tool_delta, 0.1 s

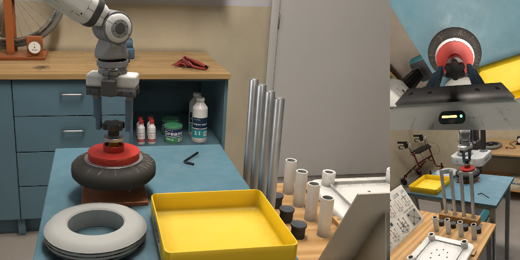R -174 360 1155, 1 100 1, 100 -1 -9, 58. Base. Camera 534, 1 30 95, 100 -4 0

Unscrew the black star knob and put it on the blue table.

R500500500500499503476
